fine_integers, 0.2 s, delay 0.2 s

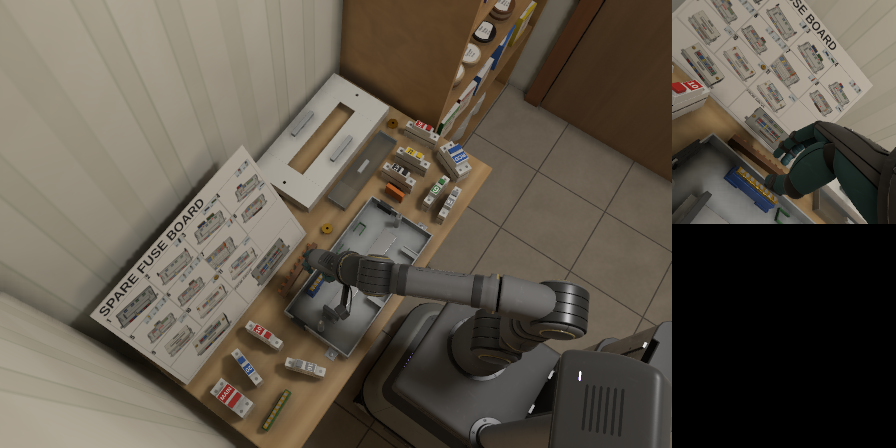R 434 122 109, 6 2 -100, 100 -4 5, 22, tips 13 22 105, 20 56 106, 6 56 105. Base. Camera 221 408 1290, 19 -31 -93, -81 -58 3
43361,12165,10887,22487,21542,794,2161,1263,2195,10451,2046,5596,10567,552,5634,10494,0,0,0

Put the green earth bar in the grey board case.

39844,22814,12815,22136,22129,453,2156,1282,2124,10433,2044,5601,10566,540,5561,10571,8,11,-1
